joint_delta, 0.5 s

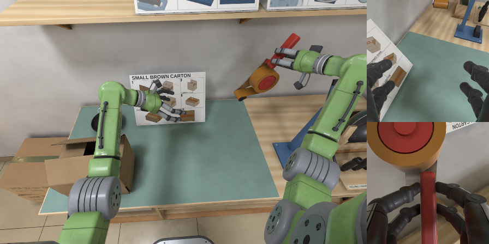R joints 37 22 48 56 84 -98 -78, 698 -417 1204, 85 37 -38, -18 88 45, 15, tips 18 -15 146, 18 16 146, -18 16 145, -18 -15 145. L joints -1 -3 71 40 81 -101 58, 618 -10 1056, 28 -77 -58, -94 -34 0, 104, tips 18 60 146, 18 -60 146, -18 -60 147, -18 60 146. Torso joints 754. Base. Head -4 52. Camera 112 -14 1594, 61 -4 -79, -7 -100 -1

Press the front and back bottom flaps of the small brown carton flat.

R500497503503501499504486t500533479i500454467m500455468r500544469 L502497502502502499500501i500500500m500499500r500500500 B474584486
